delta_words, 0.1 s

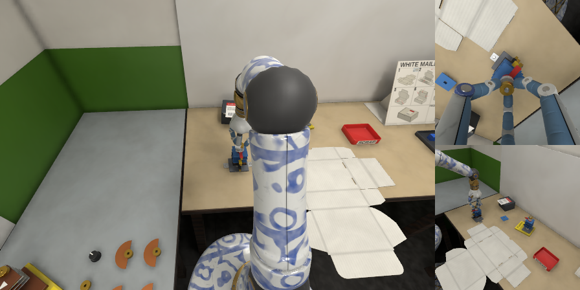R 86 561 525, 0 100 0, -98 0 -21, 25, tips 0 -22 146, 18 10 146, -16 11 147. Base. Head -15 47. Camera 691, 0 73 68, 100 0 0

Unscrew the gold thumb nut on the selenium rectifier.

R down 1 cw 28 open 5t500499500i502502500m498499499 B500500500
